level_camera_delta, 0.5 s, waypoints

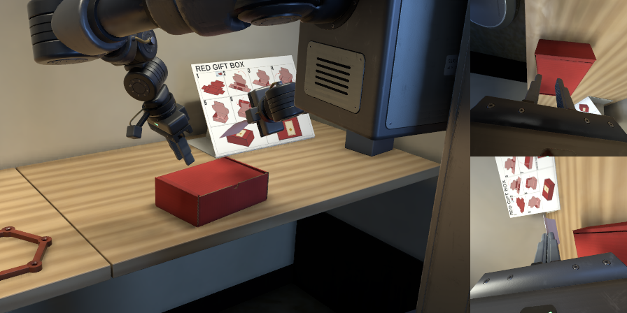R 56 388 1383, -30 43 85, 33 89 -33, 0. L -98 427 1191, 35 89 27, -59 -1 81, 28. Base. Camera 590, 1 33 94, 100 -4 0

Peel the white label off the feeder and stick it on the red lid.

R488504484500500500499 L495500530500491502500 B500500500
